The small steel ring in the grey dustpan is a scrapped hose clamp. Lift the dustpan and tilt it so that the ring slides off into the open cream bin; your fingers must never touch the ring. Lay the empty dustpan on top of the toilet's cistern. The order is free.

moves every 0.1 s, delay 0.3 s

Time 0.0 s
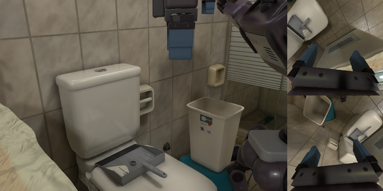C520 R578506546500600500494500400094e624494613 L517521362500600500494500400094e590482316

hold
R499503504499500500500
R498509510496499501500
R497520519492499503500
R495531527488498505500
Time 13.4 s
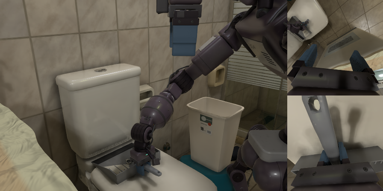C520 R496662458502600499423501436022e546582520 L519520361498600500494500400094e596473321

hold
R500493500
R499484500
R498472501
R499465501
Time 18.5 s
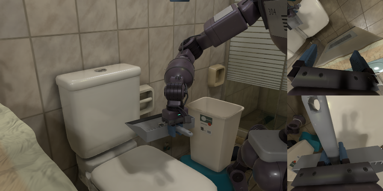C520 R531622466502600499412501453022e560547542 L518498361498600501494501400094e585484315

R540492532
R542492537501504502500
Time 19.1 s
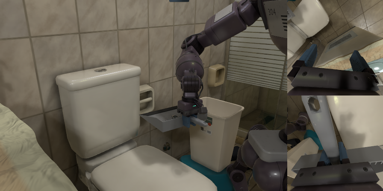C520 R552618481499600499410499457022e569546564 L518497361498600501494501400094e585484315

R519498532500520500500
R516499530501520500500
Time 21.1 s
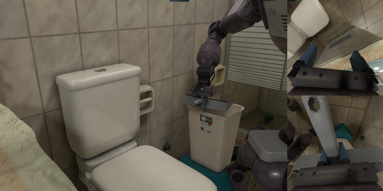C520 R575620535493599492415498553022e611530604 L518497362498600501494500400094e585484315

R504485504493500505500
R505481507489500507500
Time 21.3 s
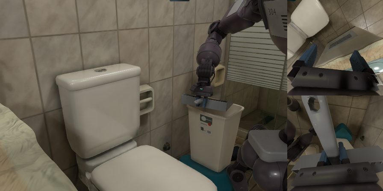C520 R574620535493599490415499553022e612529604 L518497362498600501494500400094e585484316

R507478511486500508500
R509477513485500509500
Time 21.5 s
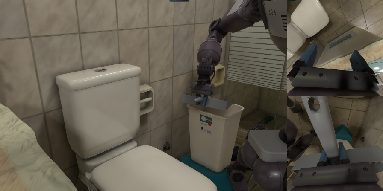C520 R575617535490598485415499553022e614526606 L518497361498600501494500400094e585484315

R510474515485500509500
R511471516485500509500
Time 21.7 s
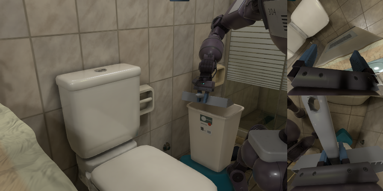C520 R576613537483595475415499553022e619519610 L518497361498600501494500400094e585484315

R511469519485500509500
R513469520485500509500
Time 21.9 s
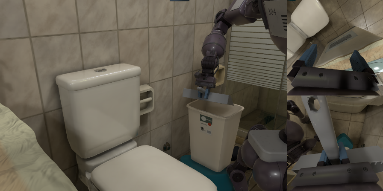C520 R579608540477590464415499553022e624510612 L518497361498600501494500400094e585484315

R514470522485500509500
R515472523485500509500e511460498
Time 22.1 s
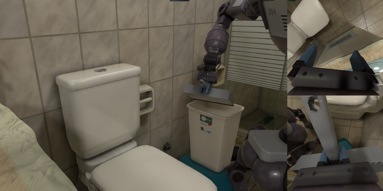C520 R581601544471584454416500554022e628501614 L518497361498600501494500400094e585484315

R514476523486500508500
R511479522487500508500
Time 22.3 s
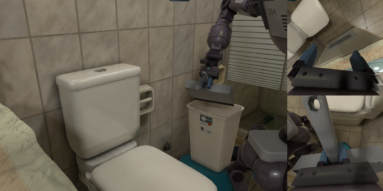C520 R584595548465576445415500553022e633492614 L518497361498600501494500400094e585484315

R511485516490500506500
R508491511494500504500
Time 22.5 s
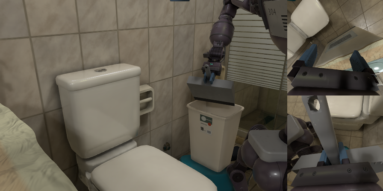C520 R586590553460568438415500553022e633484613 L519497361498600501494500400094e585484315

R504496506
hold
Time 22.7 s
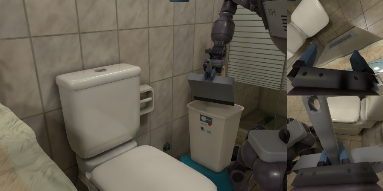C520 R589586557457560432415500553022e633480613 L518497362498600501494500400094e585484315

R500499500500500500500
hold
